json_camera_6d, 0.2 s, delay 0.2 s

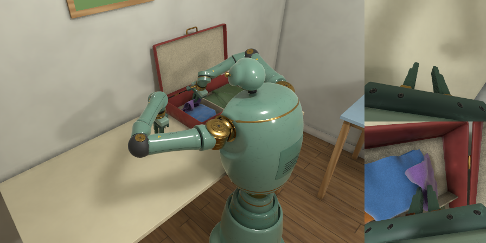R 80 -141 1781, -23 57 79, -61 -72 33, 11. L -118 63 1393, -3 77 63, -64 -50 58, 30. Base. Camera 1037, -4 -82 -57
{"right": {"position": [0.080, -0.141, 1.781], "rotation": [-0.755, 0.406, -0.514, -0.612, -0.718, 0.333], "gripper": 0.011}, "left": {"position": [-0.118, 0.063, 1.393], "rotation": [-0.764, 0.390, -0.514, -0.645, -0.500, 0.578], "gripper": 0.030}, "base": [0.000, 0.000, 0.000]}

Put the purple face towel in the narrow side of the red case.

{"right": {"position": [0.103, -0.113, 1.770], "rotation": [-0.756, 0.407, -0.513, -0.602, -0.741, 0.298], "gripper": 0.006}, "left": {"position": [-0.118, 0.063, 1.393], "rotation": [-0.764, 0.390, -0.515, -0.645, -0.500, 0.578], "gripper": 0.030}, "base": [0.000, 0.000, 0.000]}
